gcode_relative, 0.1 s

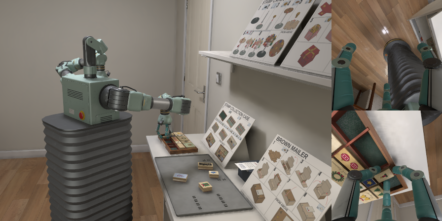R 524 -51 861, 3 0 -100, 1 100 0, 34, tips 0 -24 147, 20 12 147, -23 14 147. L 303 331 1114, 0 -1 -100, 76 -65 0, 142, tips 0 82 147, 71 -41 147, -71 -41 147. Base. Camera -797 -1339 1507, 69 68 -25, 70 -71 2

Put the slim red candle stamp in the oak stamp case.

T1 G91 G1 X0.0 Y0.0 Z0.0 A0.0 B0.0 C0.0 S47.2
T1 M100 (middle) 1.0 -0.3 -0.5
